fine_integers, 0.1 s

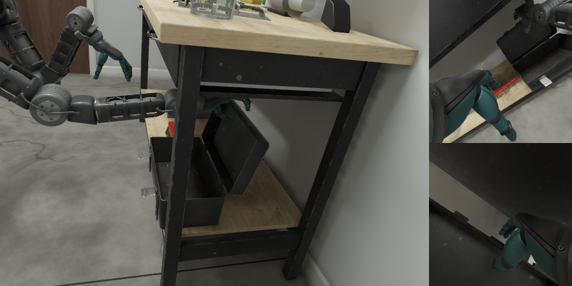R 869 -236 323, 80 0 -60, 60 0 80, 62, tips 15 10 125, 20 87 125, 5 87 125, -12 80 122. L 457 53 329, 0 0 -100, -100 0 0, 96, tips 15 12 123, 21 -106 124, 4 -106 125, -13 -107 122. Base. Camera 485 -1159 722, 29 83 -47, 96 -25 14
86943,-23621,32278,16633,16679,8257,6215,1496,1011,12456,2033,8720,12511,475,8732,12514,-1201,8002,12177,45664,5250,32885,-22218,22208,13,9600,1506,1199,12309,2110,-10566,12423,397,-10620,12530,-1255,-10689,12155,0,0,0

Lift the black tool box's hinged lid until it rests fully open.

85948,-23609,33105,16589,16632,8303,6511,1502,737,12434,2124,8733,12508,381,8806,12528,-1242,8674,12184,45678,5235,32888,-22218,22208,9,9600,1506,1198,12309,2110,-10566,12424,397,-10619,12530,-1255,-10689,12155,-22,0,1
